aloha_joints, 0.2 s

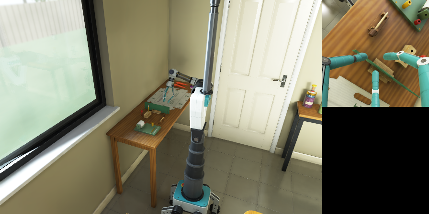R joints -2 66 17 95 91 -97 -3, 437 -548 950, 13 41 -90, 98 6 17, 38, tips 0 -26 199, 22 13 199, -22 13 199. Torso joints 423. Base. Camera -206 1388 2009, 30 -82 -48, -94 -34 0
[-0.030, 1.154, 0.293, 1.660, 1.591, -1.694, -0.048, 0.22, 0.000, -0.026, 0.199, 0.022, 0.013, 0.199, -0.022, 0.013, 0.199, 0.423, 0.000, 0.000, 0.000]

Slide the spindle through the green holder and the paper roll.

[-0.072, 1.140, 0.209, 1.854, 1.489, -1.657, -0.025, 0.22, 0.000, -0.026, 0.199, 0.022, 0.013, 0.199, -0.022, 0.013, 0.199, 0.423, 0.000, 0.000, 0.000]
